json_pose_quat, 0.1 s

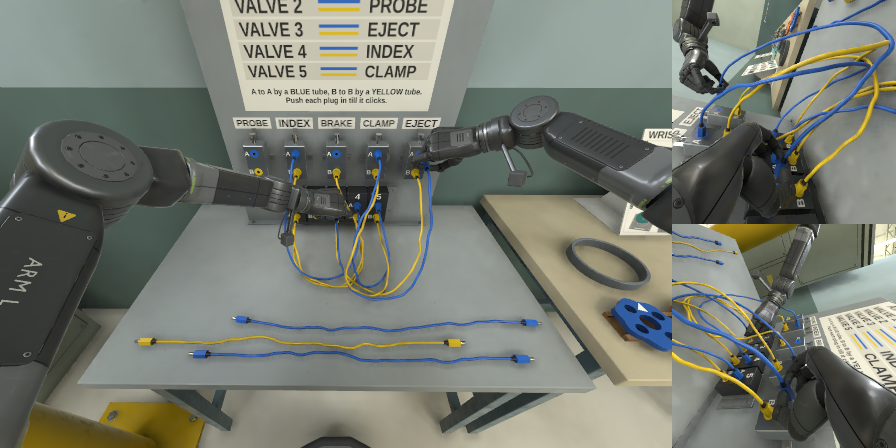R 659 -219 265, 57 19 -80, -4 98 21, 2, tips 18 35 105, 18 59 107, 6 45 63, -10 43 55, -22 42 50. L 650 -4 110, 55 -20 -81, 5 98 -20, 2, tips 18 -35 106, 19 -58 108, 7 -45 63, -10 -43 55, -22 -42 51. Base. Head 0 38. Camera 114 -1 561, 75 0 -66, 0 -100 0
{"right": {"position": [0.659, -0.219, 0.265], "rotation": [0.300, 0.014, 0.948, 0.107], "gripper": 0.002, "thumb": [0.018, 0.035, 0.105], "index": [0.018, 0.059, 0.107], "middle": [0.006, 0.045, 0.063], "ring": [-0.010, 0.043, 0.055], "little": [-0.022, 0.042, 0.050]}, "left": {"position": [0.650, -0.004, 0.110], "rotation": [0.290, -0.005, 0.951, -0.104], "gripper": 0.002, "thumb": [0.018, -0.035, 0.106], "index": [0.019, -0.058, 0.108], "middle": [0.007, -0.045, 0.063], "ring": [-0.010, -0.043, 0.055], "little": [-0.022, -0.042, 0.051]}, "base": [0.000, 0.000, 0.000], "head": [0.001, 0.656]}

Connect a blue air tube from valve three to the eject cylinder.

{"right": {"position": [0.680, -0.219, 0.264], "rotation": [0.302, 0.015, 0.947, 0.105], "gripper": 0.000, "thumb": [0.018, 0.046, 0.099], "index": [0.021, 0.046, 0.099], "middle": [0.006, 0.046, 0.062], "little": [-0.022, 0.043, 0.049]}, "left": {"position": [0.674, -0.005, 0.100], "rotation": [0.292, -0.007, 0.951, -0.104], "gripper": 0.000, "thumb": [0.020, -0.056, 0.092], "index": [0.022, -0.037, 0.093], "little": [-0.021, -0.041, 0.050]}}
